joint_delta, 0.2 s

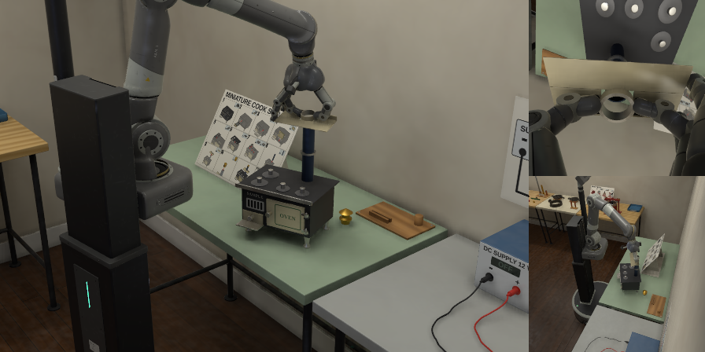R joints 22 3 -10 111 -6 67 -158, 493 -212 363, 22 5 -97, -21 98 1, 38, tips 0 -31 158, 30 96 175, 0 30 160, -30 94 176. Torso joints 788. Base. Camera -1056 -1434 1057, 68 61 -41, 67 -74 0

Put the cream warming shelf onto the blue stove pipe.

R499504501506503490504485t500518491i500499501m500472486r500500500 B500500500
